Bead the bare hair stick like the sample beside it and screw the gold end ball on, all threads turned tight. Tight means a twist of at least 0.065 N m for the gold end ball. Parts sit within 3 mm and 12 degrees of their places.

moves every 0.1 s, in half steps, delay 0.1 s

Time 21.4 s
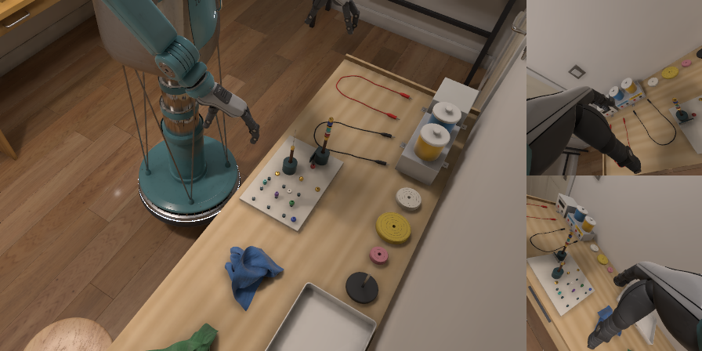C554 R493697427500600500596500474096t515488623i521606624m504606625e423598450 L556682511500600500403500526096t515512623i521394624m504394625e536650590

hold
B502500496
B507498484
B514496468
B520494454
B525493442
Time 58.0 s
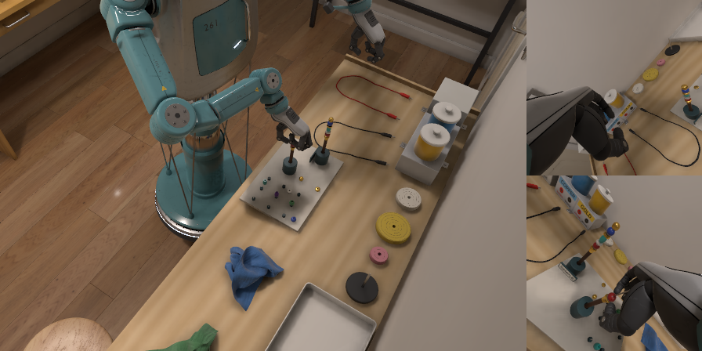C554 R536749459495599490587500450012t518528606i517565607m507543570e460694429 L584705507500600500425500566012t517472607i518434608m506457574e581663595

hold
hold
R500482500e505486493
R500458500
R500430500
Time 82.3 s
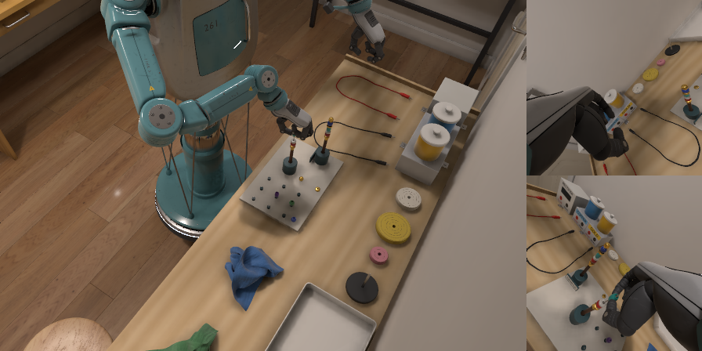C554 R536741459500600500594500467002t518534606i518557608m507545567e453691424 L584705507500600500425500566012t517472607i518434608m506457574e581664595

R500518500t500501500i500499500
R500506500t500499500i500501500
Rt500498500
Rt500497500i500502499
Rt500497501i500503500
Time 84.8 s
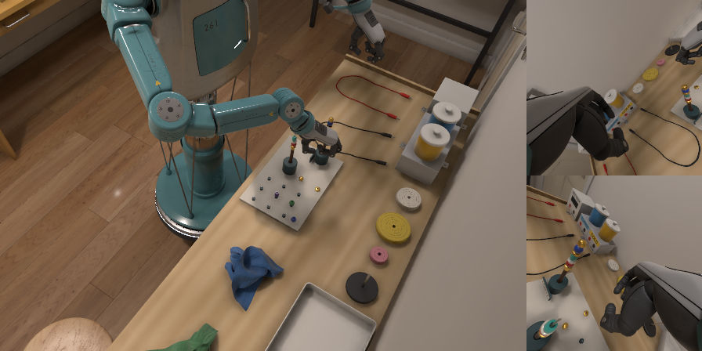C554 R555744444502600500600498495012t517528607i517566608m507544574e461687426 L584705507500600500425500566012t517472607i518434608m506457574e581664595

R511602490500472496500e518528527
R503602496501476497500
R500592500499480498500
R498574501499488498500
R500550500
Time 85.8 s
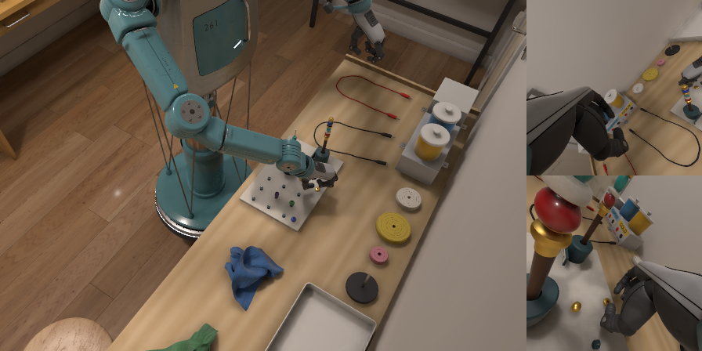C554 R557774442504600501598496517012t517528607i517566608m507544574e467697436 L584705507500600500425500566012t517472607i518434608m506457574e581664595

R503520496
R504524498
R504520498
R502514499
R500510500
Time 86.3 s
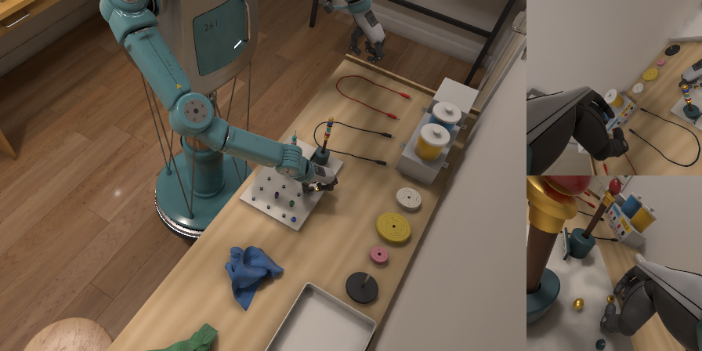C554 R558779441504600501598496517012t517528607i517566608m507544574e469700440 L584705507500600500425500566012t517472607i518434608m506457574e581664595

R500506500
Rt501500500
hold
Rt501503500i501497500
Rt501505500i501495500
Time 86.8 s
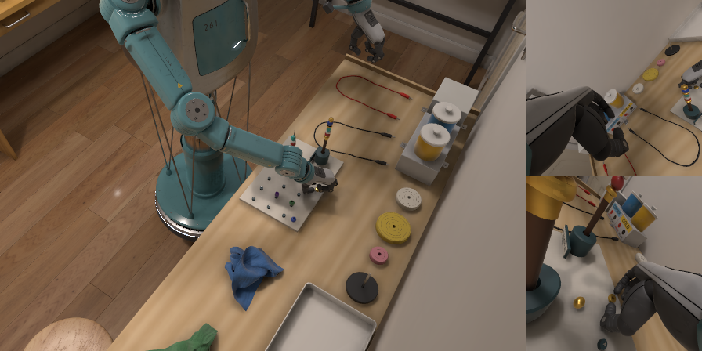C554 R558779441504600501598496517011t517528606i517566608m507544574e470700441 L584705507500600500425500566012t517472607i518434608m506457574e581664595

hold
Ri500495500
Ri500495500
Rt499502500i500495500
Rt499498500i500499499
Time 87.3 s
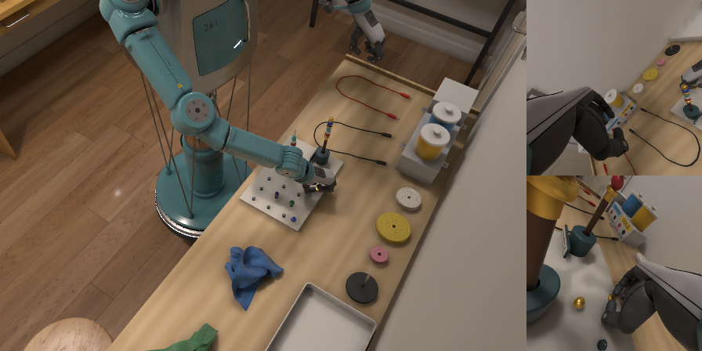C554 R558779441504600501598496517004t518533606i518559608m507544574e470700441 L584705507500600500425500566012t517472607i518434608m506457574e581664595

Rt500501499i500498498m500500498
Rm500500497
Rt501503499i501497499m500500497
Rm500500497
Rm500500497
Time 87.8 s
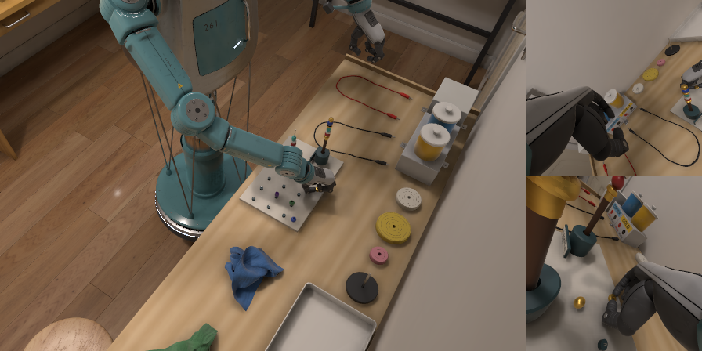C554 R558780441504600501598496517003t518533605i519558607m507544571e470700441 L584705507500600500425500566012t517472607i518434608m506457574e581664595

Rm500500497
Ri500496499m500500497
R500500500
R500498500m500500497
R500494500
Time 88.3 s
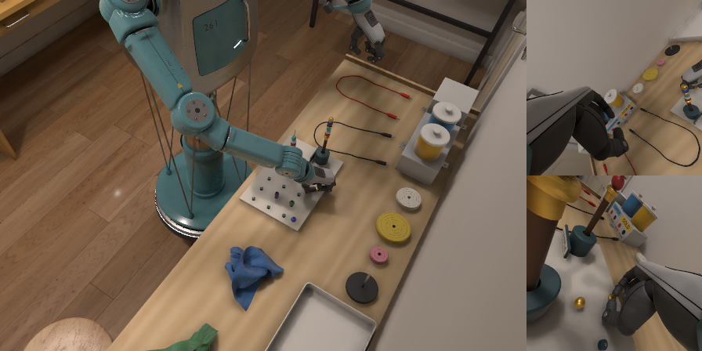C554 R558779441504600501598496517002t519534606i518558608m507544567e470700441 L584705507500600500425500566012t517472607i518434608m506457574e581664595

R500490500
R500482500
R500472500
R498446501500502500500
R496420502501504502500e479456450
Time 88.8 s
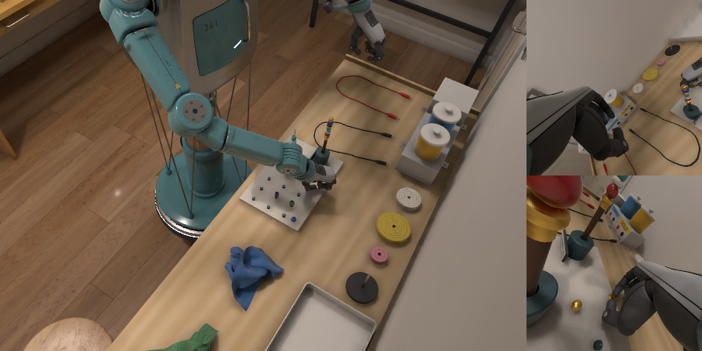C554 R558774441504600501598496517002t519534606i518558608m507544565e467696436 L584705507500600500425500566012t517472607i518434608m506457574e581664595

R489406510499506503500
R480404517499506503500
R469408527501508502500
R459412535502510504500
R452420543500510504500
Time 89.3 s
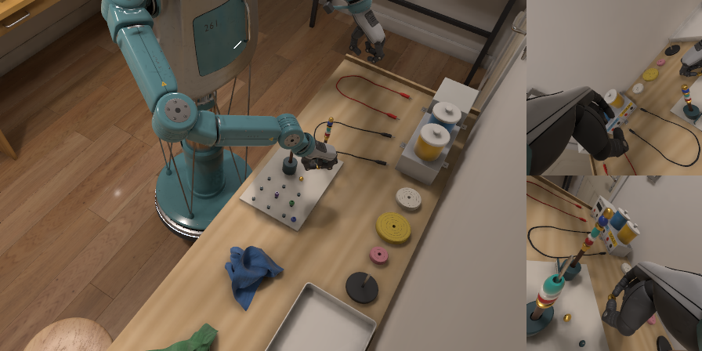C554 R553750445503600500599497511002t519534606i518558608m507544565e458686424 L584705507500600500425500566012t517472607i518434608m506457574e581664595

R447426546500508504500
R447432546501506502500
R452438543501506502500e480474483
R462454536
R474470525
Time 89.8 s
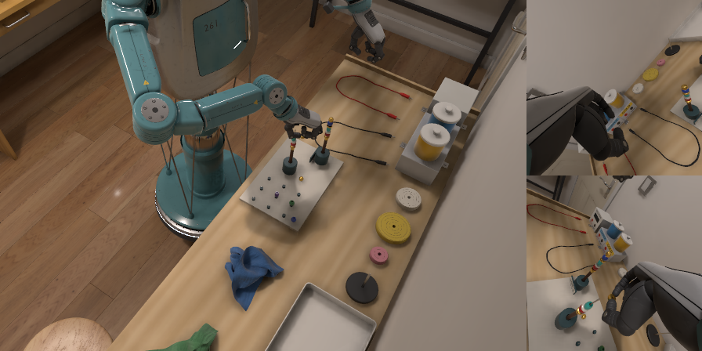C554 R541733455501600500600499504002t519534606i518558608m507544565e452681419 L584705507500600500425500566012t517472607i518434608m506457574e581664595

R486486512501500502500
hold
hold
hold
R499502503
R498506505
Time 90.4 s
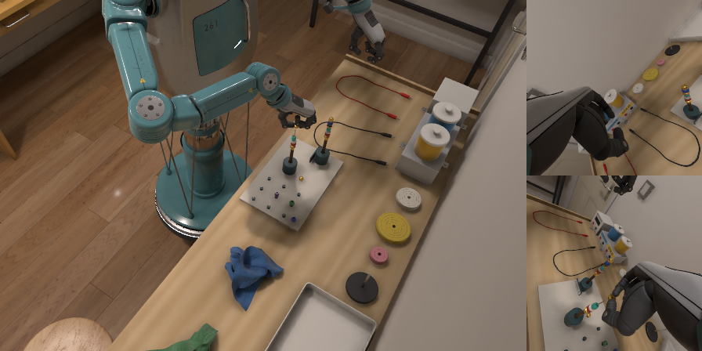C554 R537729459500600500600500504002t519534606i518558608m507544565e451679418 L584705507500600500425500566012t517472607i518434608m506457574e581664595

R498512505
R499514503
R500512500
R500510500
R500510500
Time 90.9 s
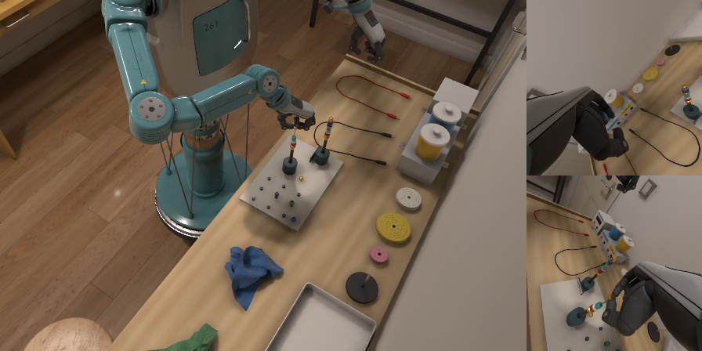C554 R537732459500600500600500504002t519534606i518558608m507544565e451681419 L584705507500600500425500566012t517472607i518434608m506457574e581664595

R500512500
R500518500
R500526500
R500528500
R500526500t499501499i501497498m500501500
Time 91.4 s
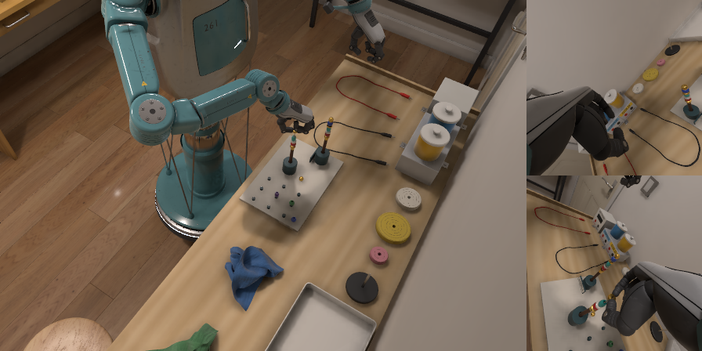C554 R537737459500600500600500504002t519534606i518558608m507544565e450684420 L584705507500600500425500566012t517472607i518434608m506457574e581664595

R500516500t499500500i500499500m500501500
Rt500499500i500501500m500499500
R500500500m500499500
Rt501498500i500502500
Rt500497500i499503500
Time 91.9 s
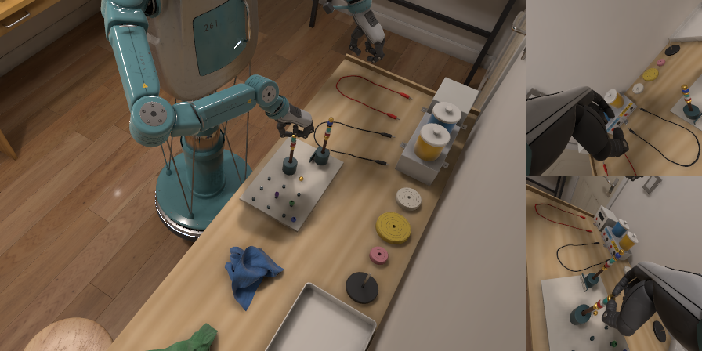C554 R537740460500600500600500504003t518533606i518559608m507543565e450685420 L584705507500600500425500566012t517472607i518434608m506457574e581664595

Rt500494500i499507500m500500502
Rt499496500m500500505
Rm500500506
Rm500500506
Rm500500505
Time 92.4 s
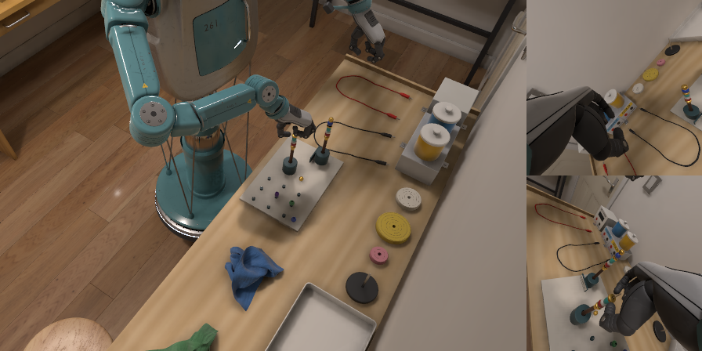C554 R537740460500600500600500504012t518528606i517566608m507543570e450685420 L584705507500600500425500566012t517472607i518434608m506457574e581664595

hold
hold
R500482500
R500466500
R501454497
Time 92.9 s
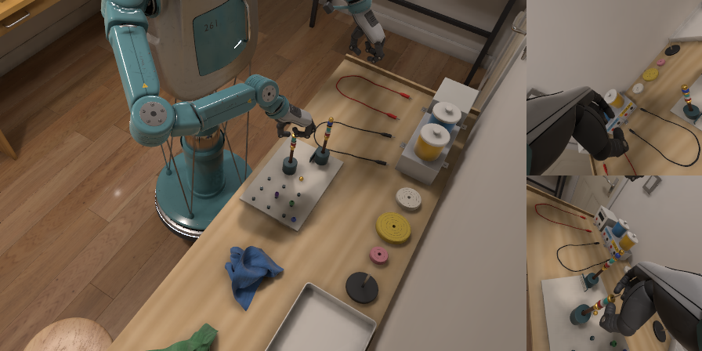C554 R537737460500600500600500504012t518528606i517566608m507543574e450683420 L584705507500600500425500566012t517472607i518434608m506457574e581664595

R501458493
R501482477498498501500
R500512457
R502540438497496499500e478498493
R502558427496494500500
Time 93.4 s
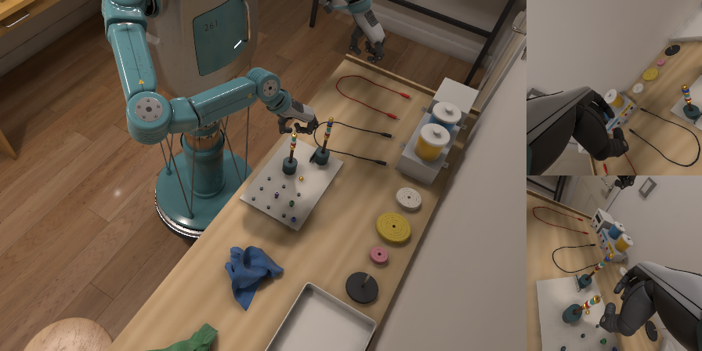C554 R537733453500600499600500505012t518528606i517566608m507543574e448680418 L584705507500600500425500566012t517472607i518434608m506457574e581664595

R502566422495492498500
R501568420495492498500
R500568421493492499500
R502566422493494499500
R503568424493494499500
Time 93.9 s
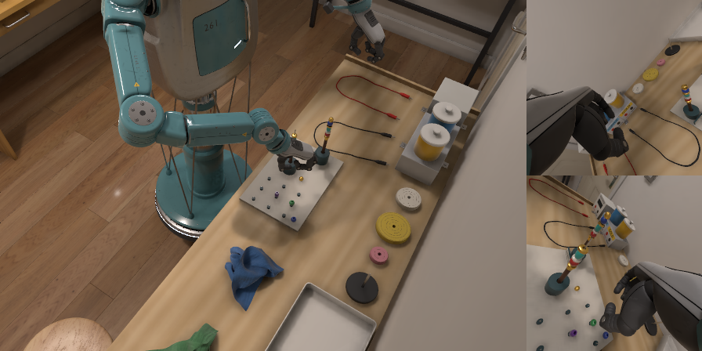C554 R538751432501600494599500512012t518528606i517566608m507543574e445683418 L584705507500600500425500566012t517472607i518434608m506457574e581664595

R502570427495492498500
R502570434495494498500
R502570447496496500500
R501560468
R499544485
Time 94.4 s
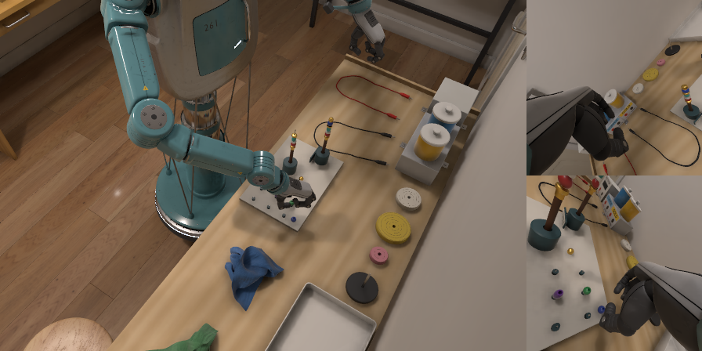C554 R538769415501600490599500517012t518528606i517566608m507543574e451690423 L584705507500600500425500566012t517472607i518434608m506457574e581664595

R499522494
hold
hold
R501500502
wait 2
R502510499
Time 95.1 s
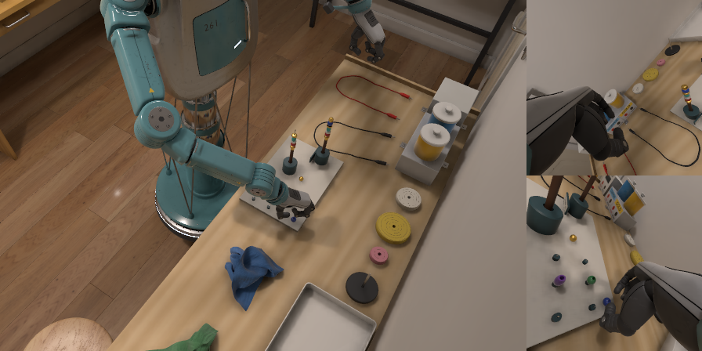C554 R538773414501599490599500517012t518528606i517566608m507543574e452692424 L584705507500600500425500566012t517472607i518434608m506457574e581664595

R503520496
R503524496
R503522496
R501516497
R499510498
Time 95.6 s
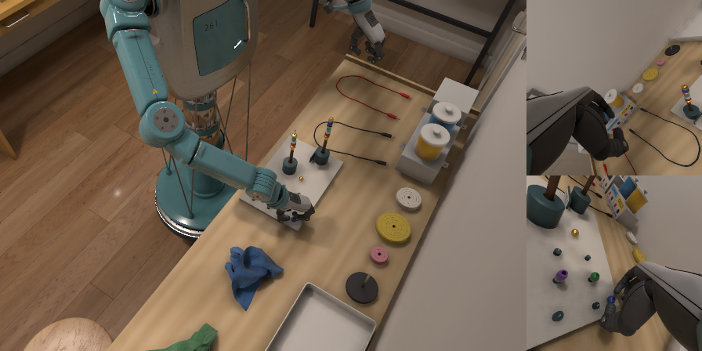C554 R539778413501599490599500517012t518528606i517566608m507543574e454695427 L584705507500600500425500566012t517472607i518434608m506457574e581664595

hold
hold
Rt500502501i501497500
Rt500505501i501494500
hold
Ri500494500
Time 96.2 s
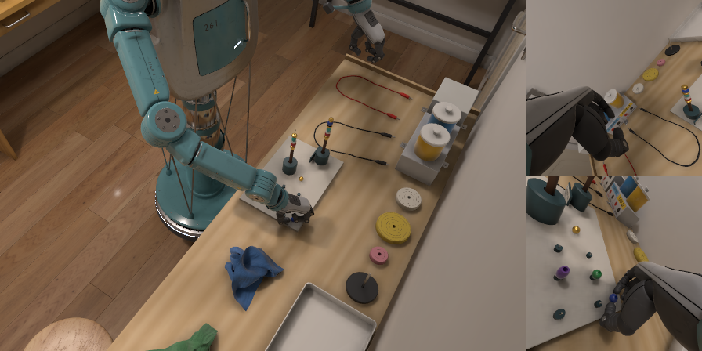C554 R539779413502599490599500517007t518530607i518563608m507543574e454696428 L584705507500600500425500566012t517472607i518434608m506457574e581664595

Ri500494500
Rt500498499i500499499
Rt500500498i501498498m500500498
Rm500500497
Rt500504499i500497499m500500497
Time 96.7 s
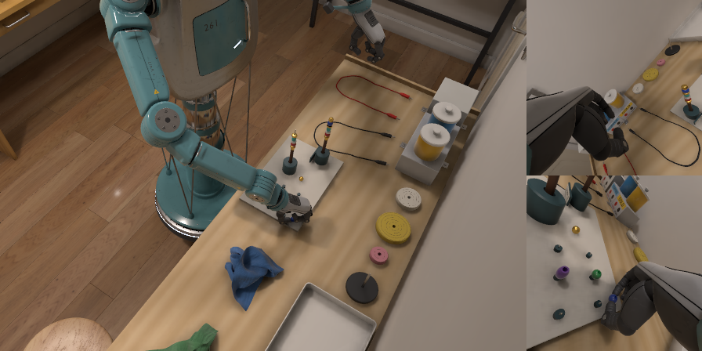C554 R539779413502599490599500517006t518531606i518559608m507543573e454696428 L584705507500600500425500566012t517472607i518434608m506457574e581664595

Rm500500497
Ri500497499m500500497
Rm500500497
Rm500500497
R500498500m500501498
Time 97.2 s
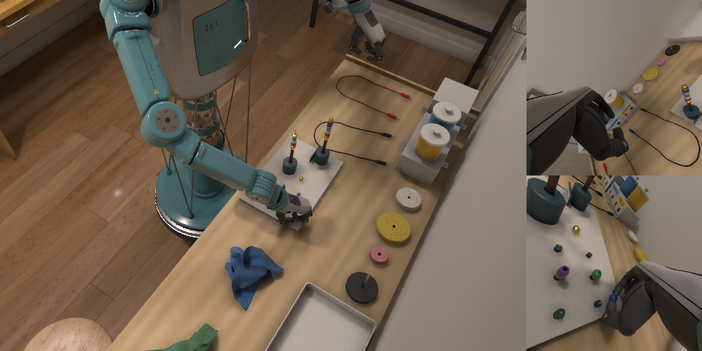C554 R538779413501599490599500517004t518532606i518559608m507543569e454696428 L584705507500600500425500566012t517472607i518434608m506457574e581664595

R501486502
R501468506e491472478
R500446522e481458467
R498432539500502500500
R497428556500504500500
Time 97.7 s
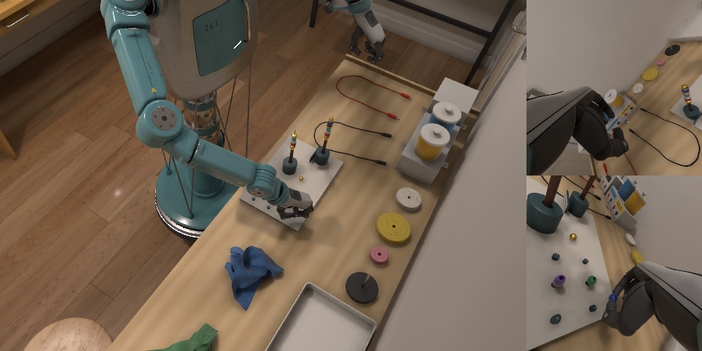C554 R539770417502599490599500517004t518533606i518559608m507544567e451688422 L584705507500600500425500566012t517472607i518434608m506457574e581664595

R498428564500506500500
R498430569500508500500
R499430571500508500500
R498432573502508499500
R498432573503506501500
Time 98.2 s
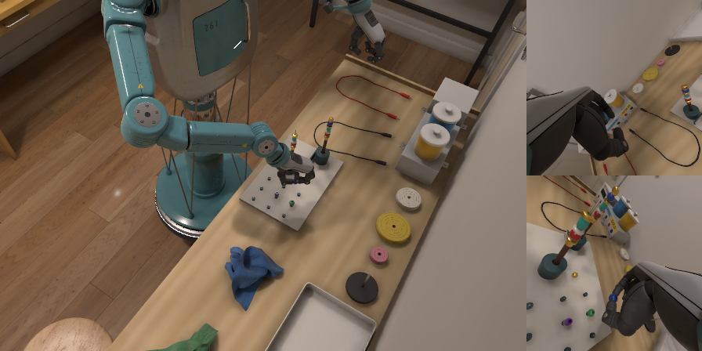C554 R538752434502599489599500511004t518533606i518559608m507544567e446684418 L584705507500600500425500566012t517472607i518434608m506457574e581664595

R498434573501506502500
R498434573500506500500
R498436569500506500500
R498442562500504500500e529482503
R500456547
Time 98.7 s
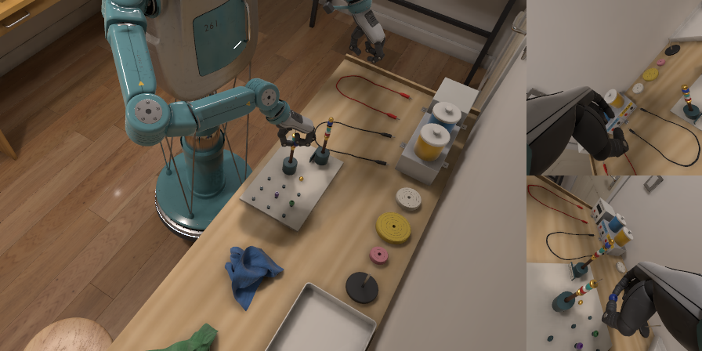C554 R537734453501599489600500505004t518533606i518559608m507544567e451681419 L584705507500600500425500566012t517472607i518434608m506457574e581664595

R501470531500502500500
R499486516
hold
hold
hold
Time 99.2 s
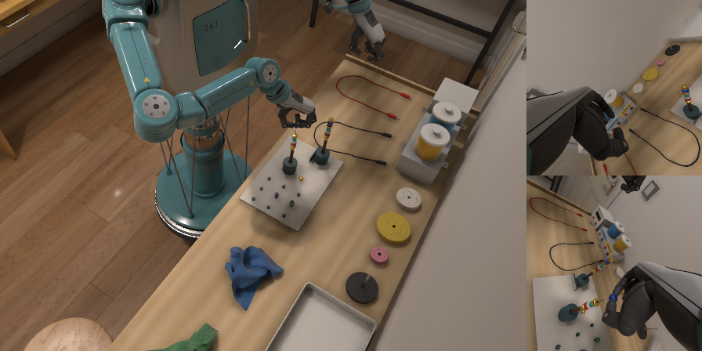C554 R537729458501599489600500504004t518533606i518559608m507544567e453679419 L584705507500600500425500566012t517472607i518434608m506457574e581664595

R499504503
R498506505
R499510507
R500512504
R499512503
R500512500
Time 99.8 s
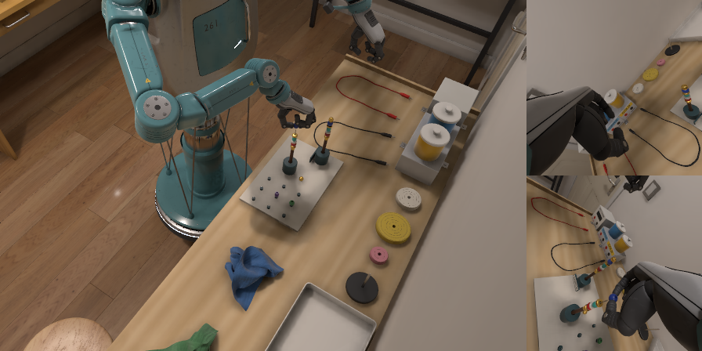C554 R537731460501599489600500504004t518533606i518559608m507544567e454681420 L584705507500600500425500566012t517472607i518434608m506457574e581664595

R500512500
R500512500
R500514500
R500518500
R500520500
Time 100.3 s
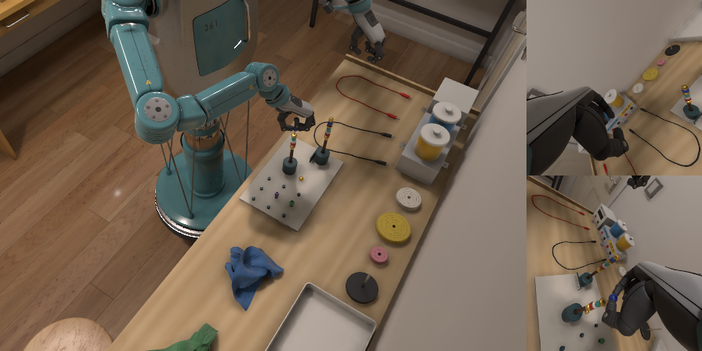C554 R537734460501599489600500504004t518533606i518559608m507544567e453683420 L584705507500600500425500566012t517472607i518434608m506457574e581664595

R499518498t500501499
R499510498t500501500i500499500
R500504500t500499500i500501500
Rt500498500i500501500
R500500500t500498500i500502500
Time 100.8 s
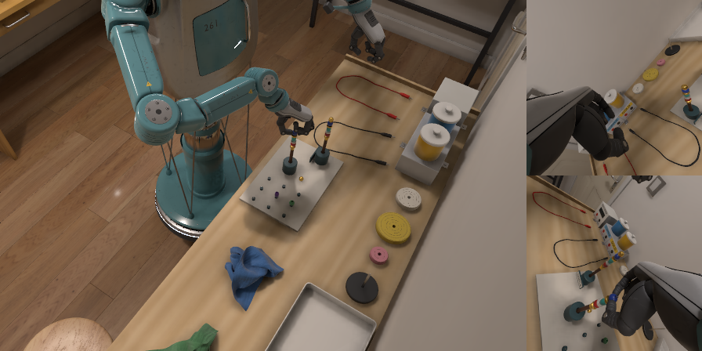C554 R537738459501599489600500504004t518532607i518560609m507544567e453684421 L584705507500600500425500566012t517472607i518434608m506457574e581664595

Rt500497500i500502500
Rt499495500i499506499m500500501
Rt499497500m500499504
Rt500499500m500500505
Ri500501500m499500505
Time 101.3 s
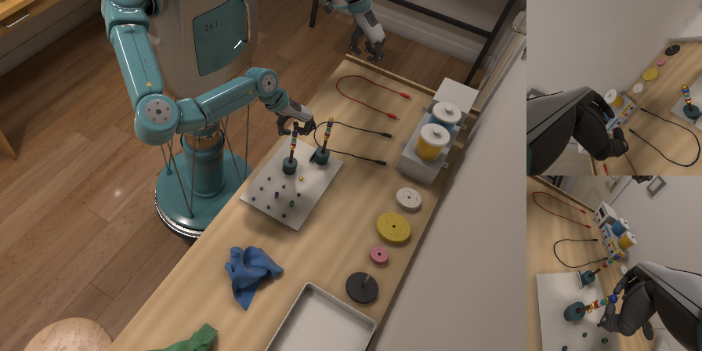C554 R537738460501599489600500504012t517527606i517566608m507544569e453684421 L584705507500600500425500566012t517472607i518434608m506457574e581664595

Rm499500504
hold
hold
R500482500t500497500i500502500 L490500485500502500500
R499464498503500501500 L479500468500506500500
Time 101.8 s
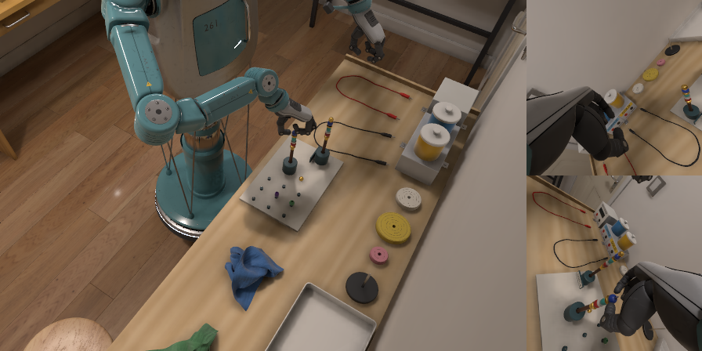C554 R537736460501599489600500504013t518527606i517567608m506543574e453684421 L584705506500600500425500566012t517472607i518434608m506457574e581664594

R494454488510506497500t499498500 L463506447501512497500
R484454479516512492500 L453514432501518497500
R476466467521518489500 L447528424501524497500
R472480460526520489500e432492481 L447542424501528497500
R472490460528520488500 L450554427501530497500
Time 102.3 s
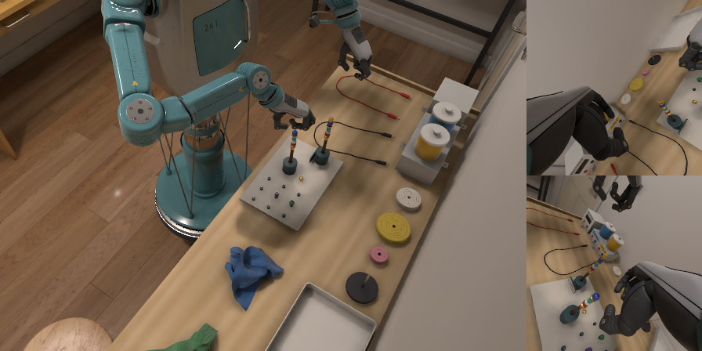C554 R533727454507600504599493492015t517525606i517568608m506543574e442680416 L572711489502600501438501578012t517472607i517434608m506457574e582669576

R473492462527522486500 L453562432501532497500e491528439
R474494464527522486500 L454566434501534497500e488530447
R475496466528522488500 L454566434500534496500e485530445
R476496467528520488500 L454566434500536496500e480530445
R476498467528520488500 L455566435501536497500e478530444
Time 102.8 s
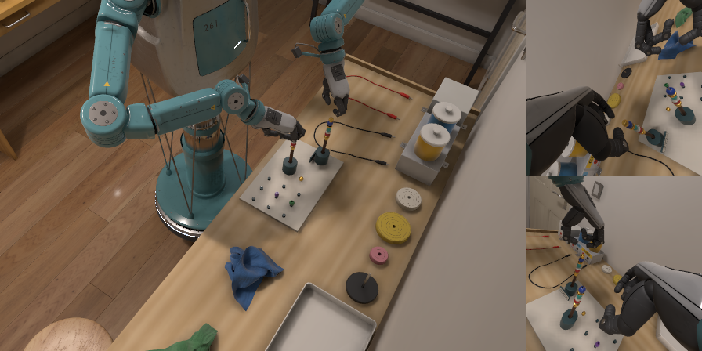C554 R527725445522594525594486470015t517525606i517568608m506543574e424681415 L560728471506600501465501594012t517472607i517434608m506457574e579676560

R477498469525522487500 L455566435501536497500e473530444
R477498469525522487500 L455570435499536498500e470530443
R477496469527520486500 L459574443498534496500e468530447
R477498469528520488500 L465580451500530496500
R477498469528522488500 L472588460501528497500
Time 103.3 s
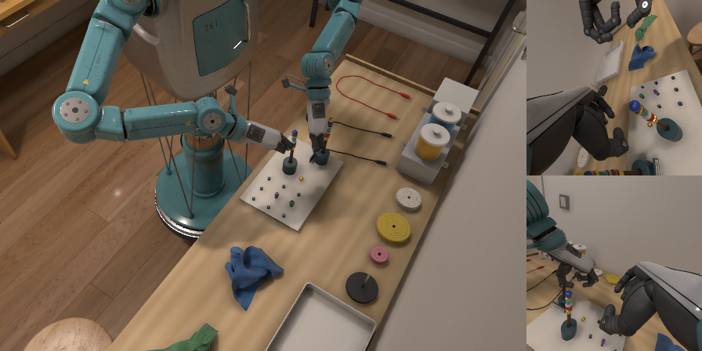C554 R521723437539583541585486449015t517525606i517568608m506543574e410680417 L549747455509600500495500600012t517472607i517434608m506457574e570684546

R475498470528522488500 L480596470499526498500
R474498468527522486500 L489596483499522498500
R474498468527520486500 L496588493499518498500
R473498466528520488500 L499570498
R472498463528522488500 L500548500500504500500e482514491
